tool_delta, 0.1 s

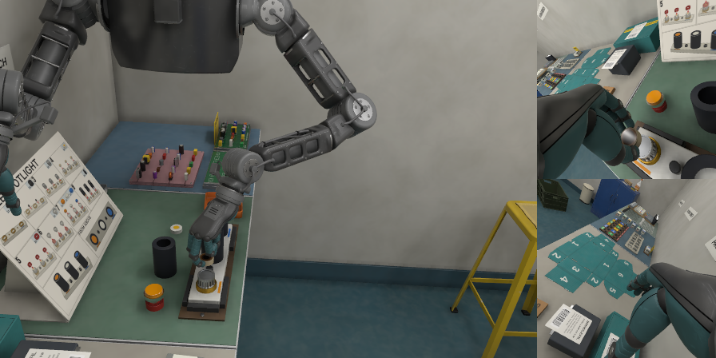R -409 463 634, 0 100 0, -3 0 -100, 96, tips 15 -12 123, 21 106 124, 4 106 125, -13 107 122. L -108 687 872, -1 100 0, 59 0 80, 27, tips 15 -25 125, 24 -66 126, 7 -67 125, -10 -42 58. Base. Camera 1626, 2 48 87, 100 -5 0

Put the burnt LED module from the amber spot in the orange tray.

R500500500 L516516474500500489485t502492498i499505499m500504499r500500500 B500500500
